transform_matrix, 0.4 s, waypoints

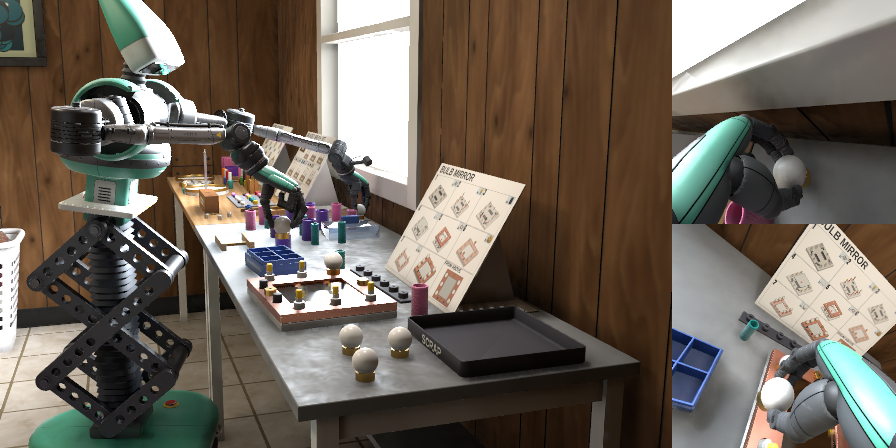R 458 -330 914, 0 -1 -100, 98 18 -1, 32, tips 14 23 124, 24 70 125, 5 69 125, -10 43 56, -22 42 51. L 672 451 813, 1 0 -100, -58 -82 0, 32, tips 16 -22 124, 24 -69 125, 6 -70 125, -10 -40 61, -21 -40 55. Base. Camera 551 -1966 1222, 2 98 -19, 100 -2 -1
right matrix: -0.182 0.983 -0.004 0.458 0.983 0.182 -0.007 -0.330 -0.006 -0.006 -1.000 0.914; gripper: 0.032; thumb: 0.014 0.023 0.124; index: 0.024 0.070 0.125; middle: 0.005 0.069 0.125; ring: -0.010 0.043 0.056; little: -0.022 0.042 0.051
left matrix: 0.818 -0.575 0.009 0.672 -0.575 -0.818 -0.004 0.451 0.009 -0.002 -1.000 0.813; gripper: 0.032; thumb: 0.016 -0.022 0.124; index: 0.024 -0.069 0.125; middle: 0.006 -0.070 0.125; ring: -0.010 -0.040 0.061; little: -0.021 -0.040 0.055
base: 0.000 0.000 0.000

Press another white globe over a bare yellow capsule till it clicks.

right matrix: -0.212 0.977 0.001 0.514 0.977 0.212 -0.007 -0.241 -0.007 -0.001 -1.000 0.918; gripper: 0.016; thumb: 0.018 0.050 0.116; index: 0.022 0.055 0.121; middle: 0.005 0.057 0.120; ring: -0.010 0.043 0.055; little: -0.021 0.041 0.051
left matrix: 0.638 -0.770 0.007 0.640 -0.770 -0.638 -0.003 0.399 0.007 -0.004 -1.000 0.871; gripper: 0.017; thumb: 0.018 -0.050 0.115; index: 0.022 -0.055 0.121; middle: 0.005 -0.055 0.119; ring: -0.010 -0.041 0.057; little: -0.021 -0.041 0.052
